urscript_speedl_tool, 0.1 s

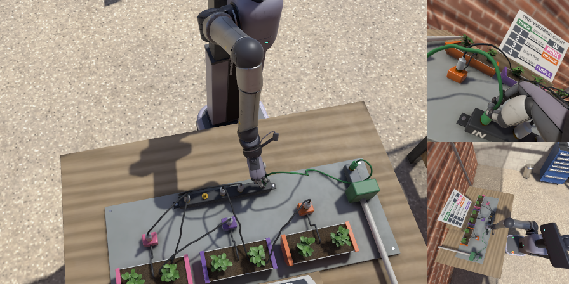R 177 1348 515, 34 93 -12, -4 -11 -99, 3, tips 15 29 104, 19 39 104, 6 50 106, -9 34 52. Base. Camera 2263, 0 90 44, 100 0 0

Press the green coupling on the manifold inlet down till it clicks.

speedl(in_tool([0.005, 0.007, -0.035, 0.00, 0.00, 0.00]), a=5)
rq_move(255)
set_thumb([0.001, -0.038, 0.015])
set_index([0.016, 0.053, 0.016])
set_middle([-0.003, 0.043, 0.010])
set_ring([0.000, 0.000, 0.000])
set_base([0.000, 0.000, 0.00])
